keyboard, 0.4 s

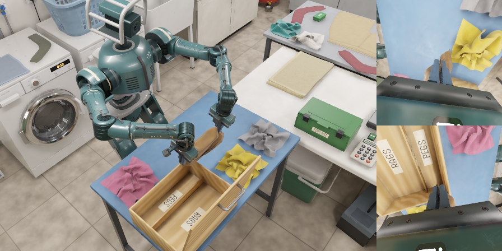R -64 1095 859, -12 99 13, -72 -17 67, 5. L 99 1095 1042, -13 99 10, 73 17 -66, 4. Base. Camera 2084, -3 72 70, 100 4 0

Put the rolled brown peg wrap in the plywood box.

R> x5 L> x4 B 0 -9 0.0
